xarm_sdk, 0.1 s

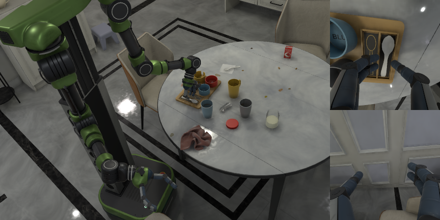R 555 -395 1114, 92 -28 -26, -29 -96 0, 100, tips 0 -59 145, 12 58 146, -12 58 146. L 295 447 805, -1 0 -100, -18 -98 1, 26, tips 0 22 145, 12 -21 147, -12 -21 147. Base. Camera 959 -865 2188, -39 59 -71, 90 42 -15
right.set_servo_cartesian([555.0, -394.6, 1114.1, 179.7, -75.1, -16.8])
right.set_gripper_position(673)
right.move_thumb(0.0, -59.1, 145.5)
right.move_index(11.5, 57.8, 146.5)
right.move_middle(-11.5, 57.8, 146.5)
left.set_servo_cartesian([294.8, 447.3, 804.8, 179.7, 0.3, -10.2])
left.set_gripper_position(177)
left.move_thumb(0.0, 22.2, 145.3)
left.move_index(11.5, -21.1, 146.5)
left.move_middle(-11.5, -21.2, 146.5)
base.move(0.0, 0.0, 0.0)

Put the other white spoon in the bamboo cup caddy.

right.set_servo_cartesian([554.8, -394.8, 1114.1, 179.7, -75.1, -16.8])
right.set_gripper_position(674)
right.move_thumb(0.0, -58.7, 145.4)
right.move_index(11.5, 57.9, 146.4)
right.move_middle(-11.5, 57.9, 146.4)
left.set_servo_cartesian([326.7, 460.9, 836.4, 179.7, 0.4, -5.1])
left.set_gripper_position(191)
left.move_thumb(0.0, 23.1, 145.2)
left.move_index(11.5, -22.4, 146.5)
left.move_middle(-11.5, -22.4, 146.5)
base.move(-0.1, 0.0, 0.0)
